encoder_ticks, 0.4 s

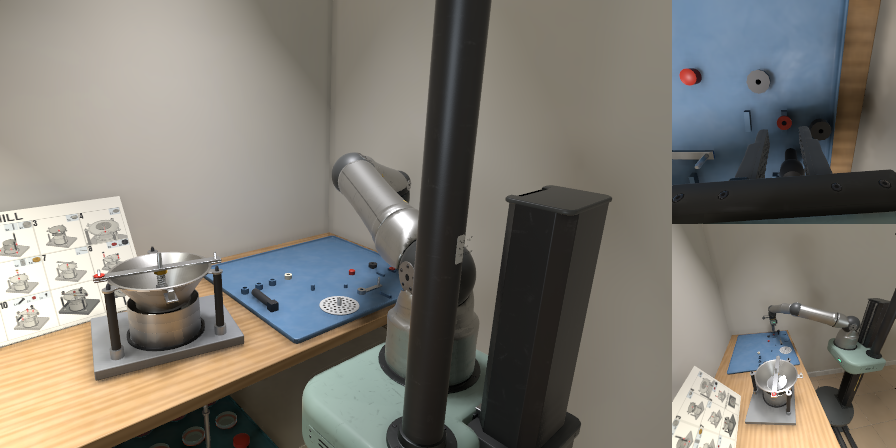R joints 17 75 -61 62 62 74 -75, 535 -457 67, 0 1 -100, 8 -100 -1, 32. Torso joints 591. Base. Camera -352 550 567, 72 -63 -29, -65 -76 2
2240,2898,1350,2749,2755,2890,1193,32,591,0,0,2048

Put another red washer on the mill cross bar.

2248,2927,1375,2746,2763,2853,1191,32,591,0,0,2048
